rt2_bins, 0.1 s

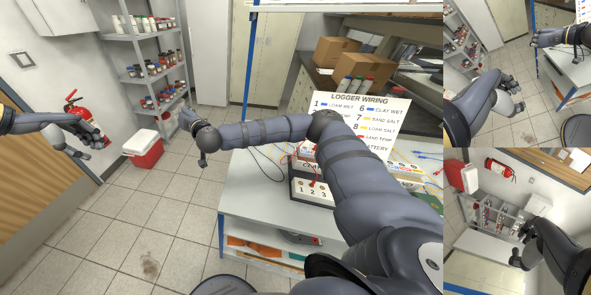R 642 -99 256, 83 -49 -26, 52 85 8, 15, tips 17 26 106, 17 68 108, 6 43 74, -10 40 66, -21 39 59. L 501 198 303, -17 -29 -94, -87 50 0, 26, tips 15 -26 124, 21 -67 125, 4 -67 125, -12 -68 122, -28 -70 109. Base. Head -19 43. Camera 129 -28 569, 69 -24 -68, -33 -94 0

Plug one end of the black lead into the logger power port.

0 128 129 129 128 128 128 216 128 128 128 128 128 128 128 128 128 128 128 128 128 128 128 128 128 128 128 128 128 187 128 128 128 128 128 128 128 128 128 128 128 128 128 128 128 128 128 125 128 128
